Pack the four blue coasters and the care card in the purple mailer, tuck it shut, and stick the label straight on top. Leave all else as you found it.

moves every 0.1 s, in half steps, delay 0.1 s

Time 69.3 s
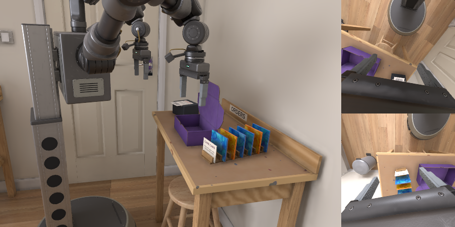C518 R522557451500600500452500588110e481473407 L467555546500600500452500588110e450470605

hold
R500496500 L500498500
R500490500e500490500 L500490500e500490500
R500478500e500478500 L500478500e500478500
R497468501e501468498 L497468501e502468501
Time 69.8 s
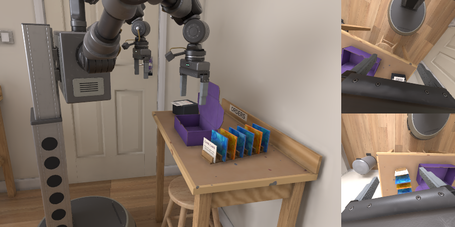C518 R523556451500600500452500588110e480472407 L467554546500600500452500588110e449469605

R497460501e500460500 L497460501e500460500
R500450500e497454501 L500450500e497454501
R500448500e496452503 L500448500e496452500
R500452500e497454501 L499452502e497454501
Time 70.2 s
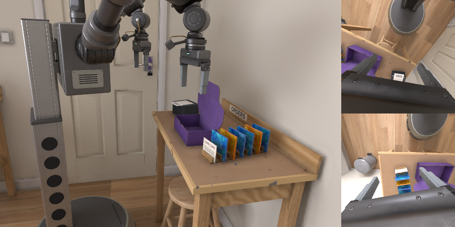C518 R522546451500600500452500588110e480464407 L467544546500600500452500588110e449461605

R500456500e500456500 L499456502e500456500
R500458500e500458500 L500458500e500458500
R500458500e500458500 L500458500e500458500
R500456500e500458500 L500458500e500458500
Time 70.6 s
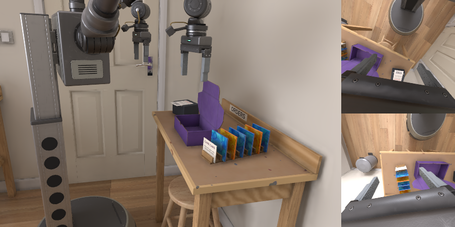C518 R522537451500600500452500588110e480454407 L467535547500600500452500588110e449451605

R500458500e500458500 L500458500e500458500
R499458502e500458500 L500458500e500458500
R499460502e500460500 L500460500e500460500
R500462500e501462498 L500462500e502462501
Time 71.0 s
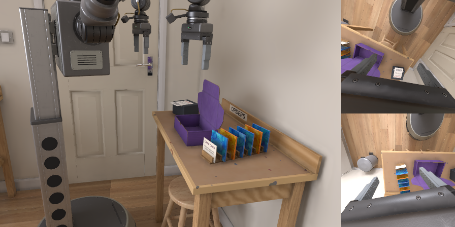C518 R522527451500600500452500588110e480445407 L467526546500600500452500588110e449442605

R500462500e501462498 L500462500e502462501
R500458500e500458500 L500458500e500458500
R500458500e500458500 L499460502e500458500
R497458501e500458500 L497458501e500458500
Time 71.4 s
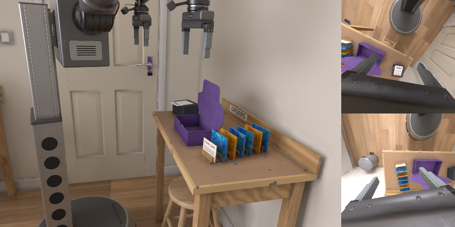C518 R523519451500600500452500588110e480436407 L467517546500600500452500588110e449433605

R497458501e500460500 L498458499e500460500
R500460500e500460500 L500460500e500460500
R500460500e500460500 L500460500e500460500
R500460500e500460500 L500460500e500460500
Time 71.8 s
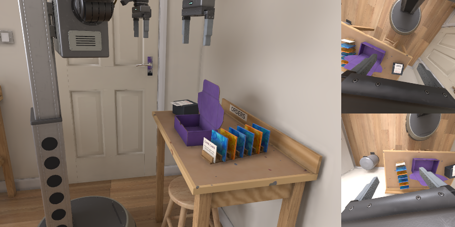C518 R522510451500600500452500588110e480427407 L467508546500600500452500588110e449424605

R500466500e503464499 L499466502e502464501
R500476500e506470497 L499476502e506470501
R499486502e505480498 L500486500e504482500
hold
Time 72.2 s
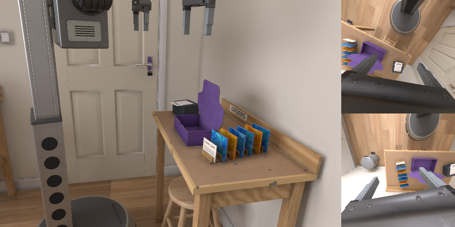C518 R522503451500600500452500588110e480420407 L467502547500600500452500588110e449417605

hold
hold
hold
hold
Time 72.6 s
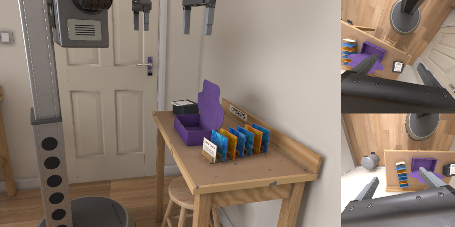C518 R522504451500600500452500588110e481419407 L467502546500600500452500588110e450416605

hold
R499502497502498501500
R499506493504496500500
R498512492506494501500
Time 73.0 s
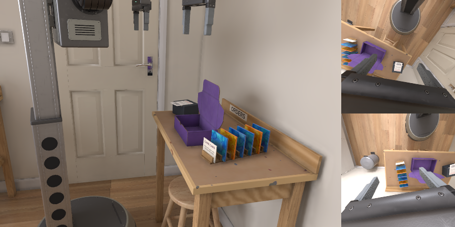C518 R522504451500600501451499587110e481419407 L467502547500600500452500588110e450416605

R494516490509492500500
R492520489511488501500
R494526490513484500500
R494534494515482501500
